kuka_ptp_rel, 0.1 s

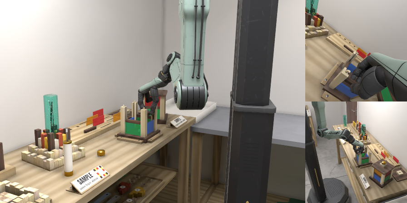R joints 75 -8 118 31 -88 -54, 288 -322 108, 1 -1 -100, 96 -28 1, 8, tips 19 42 148, 31 68 150, 8 69 149, -13 52 67. Torso joints 834. Base. Camera -4 1083 467, 19 -96 -21, -98 -19 1

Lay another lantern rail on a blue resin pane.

PTP_REL {A1 -0.06, A2 -0.22, A3 -1.34, A4 0.04, A5 1.37, A6 -0.77}
GRIP(0.0)
